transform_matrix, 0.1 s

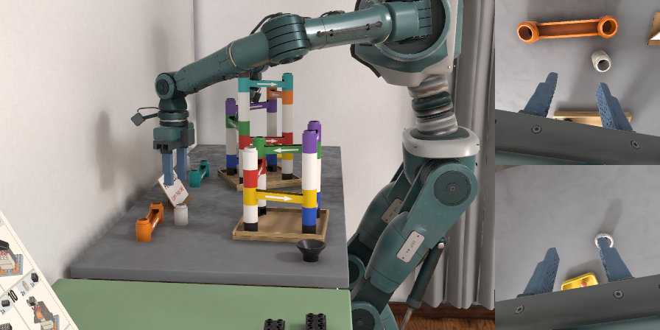R 535 -573 126, 34 0 -94, 1 -100 1, 52. L 565 287 125, 0 0 -100, -26 -96 0, 52. Base. Camera 216 1752 486, 12 -97 -22, -99 -12 -1
right matrix: 0.939 0.008 0.345 0.535 0.009 -1.000 -0.002 -0.573 0.345 0.005 -0.939 0.126; gripper: 0.052
left matrix: 0.965 -0.263 0.002 0.565 -0.263 -0.965 0.001 0.287 0.002 -0.001 -1.000 0.125; gripper: 0.052
base: 0.000 0.000 0.000

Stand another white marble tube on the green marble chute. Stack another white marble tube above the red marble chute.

right matrix: 0.939 0.008 0.345 0.535 0.009 -1.000 -0.003 -0.573 0.345 0.006 -0.939 0.126
left matrix: 0.965 -0.263 0.002 0.565 -0.263 -0.965 0.000 0.287 0.002 -0.001 -1.000 0.125
base: 0.000 -0.025 0.000
